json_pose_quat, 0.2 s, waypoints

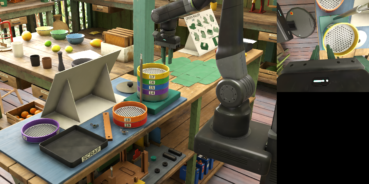R 432 -123 260, 0 1 -100, 100 -7 0, 24. Camera -261 1218 796, 49 -77 -42, -84 -54 0
{"arm": {"position": [0.432, -0.123, 0.260], "rotation": [0.001, -0.731, -0.683, -0.003], "gripper": 0.024}}

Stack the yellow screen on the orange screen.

{"arm": {"position": [0.433, -0.131, 0.252], "rotation": [0.000, -0.730, -0.683, 0.000]}}
